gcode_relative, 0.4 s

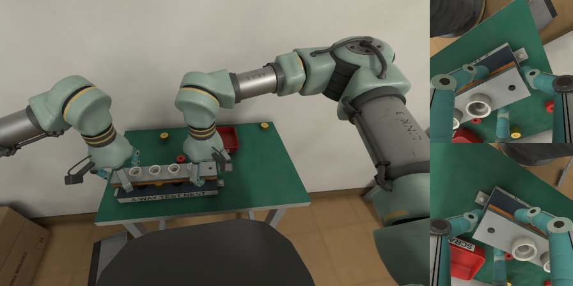R 409 -27 73, 0 -1 -100, 5 100 -1, 48, tips 0 -35 147, 28 12 145, -28 12 146. L 418 188 74, 0 1 -100, 4 100 1, 49, tips 0 36 147, 28 -12 146, -28 -13 146. Base. Camera 106 -10 502, 68 -10 -72, -14 -99 0

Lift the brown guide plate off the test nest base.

T1 G91 G1 X0.0 Y0.0 Z4.1 A0.0 B0.0 C0.0 S32.8
T1 M100 (index) 0.6 1.1 1.3
T2 G91 G1 X-0.4 Y-0.1 Z4.0 A0.0 B0.0 C0.0 S33.3
T2 M100 (index) 1.1 -1.0 1.0
T2 M100 (middle) -0.9 -1.1 1.0
